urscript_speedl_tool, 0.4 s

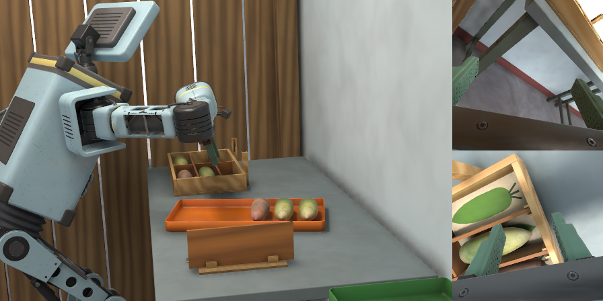R -55 471 2090, 27 96 11, -5 13 -99, 56. L -536 591 2451, 96 27 -10, 7 -56 -83, 110. Base. Camera 585, -1 21 98, 100 5 0

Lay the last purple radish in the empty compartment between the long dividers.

speedl(in_tool([0.129, 0.264, 0.005, -0.33, 0.06, 1.32]), a=5) # right
rq_move(126) # right
speedl(in_tool([0.000, 0.000, 0.000, 0.00, 0.00, 0.00]), a=5) # left
rq_move(0) # left
set_base([0.000, 0.000, 0.000])
